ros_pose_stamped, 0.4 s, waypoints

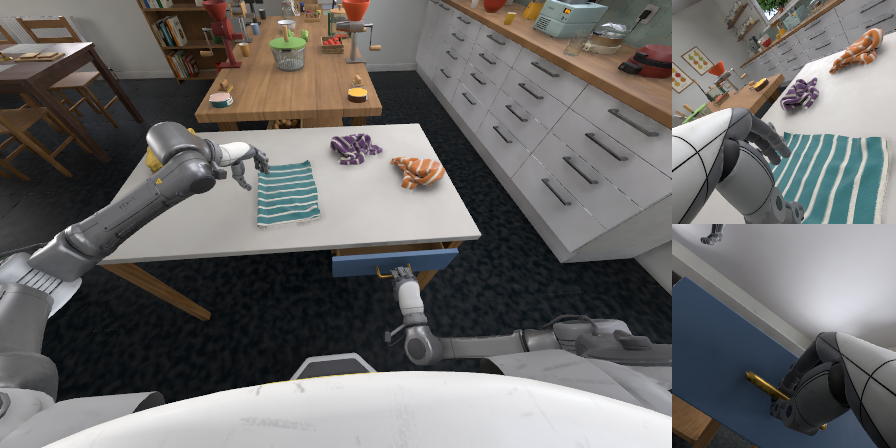R 433 -228 705, 83 1 -56, 56 1 83, 0, tips 17 42 133, 21 52 134, 5 49 133, -11 53 130. L 657 184 963, 15 -10 -98, -80 57 -18, 54, tips 13 -16 134, 25 -86 135, 7 -86 135, -12 -86 131. Base. Camera 130 -7 1413, 60 -5 -80, -9 -100 0
right_pose: {position: {x: 0.4330, y: -0.2285, z: 0.7050}, orientation: {x: 0.620, y: 0.629, z: 0.334, w: 0.330}}
right_gripper: {position: 0.0000}
right_thumb: {thumb_x: 0.0172, thumb_y: 0.0421, thumb_z: 0.1333}
right_index: {index_x: 0.0214, index_y: 0.0522, index_z: 0.1337}
right_middle: {middle_x: 0.0052, middle_y: 0.0486, middle_z: 0.1331}
right_ring: {ring_x: -0.0109, ring_y: 0.0527, ring_z: 0.1304}
left_pose: {position: {x: 0.6568, y: 0.1842, z: 0.9634}, orientation: {x: -0.458, y: 0.884, z: -0.078, w: 0.042}}
left_gripper: {position: 0.0542}
left_thumb: {thumb_x: 0.0128, thumb_y: -0.0156, thumb_z: 0.1342}
left_index: {index_x: 0.0250, index_y: -0.0860, index_z: 0.1351}
left_middle: {middle_x: 0.0066, middle_y: -0.0860, middle_z: 0.1352}
left_ring: {ring_x: -0.0117, ring_y: -0.0864, ring_z: 0.1311}
base: {forward: 0.0000, left: 0.0000, turn_left: 0.000}

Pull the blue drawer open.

right_pose: {position: {x: 0.3985, y: -0.2289, z: 0.7072}, orientation: {x: 0.623, y: 0.626, z: 0.332, w: 0.331}}
right_thumb: {thumb_x: 0.0212, thumb_y: 0.0739, thumb_z: 0.1182}
right_index: {index_x: 0.0211, index_y: 0.0375, index_z: 0.1264}
right_middle: {middle_x: 0.0052, middle_y: 0.0426, middle_z: 0.1301}
right_ring: {ring_x: -0.0115, ring_y: 0.0503, ring_z: 0.1295}
left_pose: {position: {x: 0.6564, y: 0.1842, z: 0.9638}, orientation: {x: -0.458, y: 0.884, z: -0.078, w: 0.042}}
left_gripper: {position: 0.0544}
left_thumb: {thumb_x: 0.0123, thumb_y: -0.0158, thumb_z: 0.1342}
left_middle: {middle_x: 0.0069, middle_y: -0.0862, middle_z: 0.1355}
left_ring: {ring_x: -0.0116, ring_y: -0.0872, ring_z: 0.1312}
